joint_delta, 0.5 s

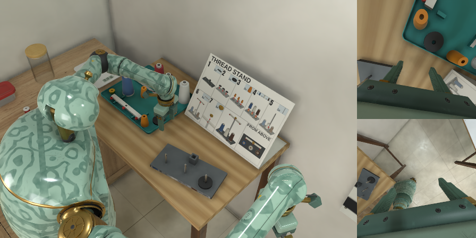R joints 120 50 -89 77 -136 143 153, 530 -355 326, 0 0 -100, 0 -100 0, 110. L joints 74 64 -74 113 112 -107 32, 438 315 67, 0 -1 -100, 76 65 0, 68. Torso joints 309. Base. Camera 168 -726 1236, 20 65 -73, 96 -29 0

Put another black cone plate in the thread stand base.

R500500500499500500500500 L431595530473464579252500
